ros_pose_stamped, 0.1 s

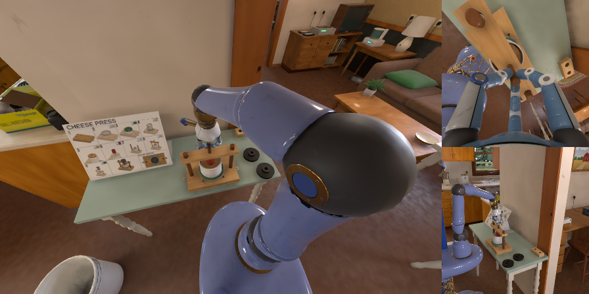R 421 124 248, 22 0 -98, 55 -83 12, 9, tips 0 -14 146, 9 5 145, -12 7 146. Base. Camera 16 139 716, 63 -10 -77, -16 -99 0
pose: {position: {x: 0.4213, y: 0.1245, z: 0.2481}, orientation: {x: 0.950, y: 0.294, z: 0.105, w: 0.032}}
gripper: {position: 0.0094}
thumb: {thumb_x: 0.0000, thumb_y: -0.0139, thumb_z: 0.1455}
index: {index_x: 0.0091, index_y: 0.0052, index_z: 0.1448}
middle: {middle_x: -0.0120, middle_y: 0.0066, middle_z: 0.1462}
base: {forward: 0.0000, left: 0.0000, turn_left: 0.000}

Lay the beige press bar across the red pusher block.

pose: {position: {x: 0.4212, y: 0.1245, z: 0.2450}, orientation: {x: 0.950, y: 0.294, z: 0.106, w: 0.031}}
gripper: {position: 0.0191}
thumb: {thumb_x: -0.0010, thumb_y: 0.0111, thumb_z: 0.1295}
index: {index_x: -0.0159, index_y: -0.0097, index_z: 0.1248}
middle: {middle_x: 0.0171, middle_y: -0.0153, middle_z: 0.1202}
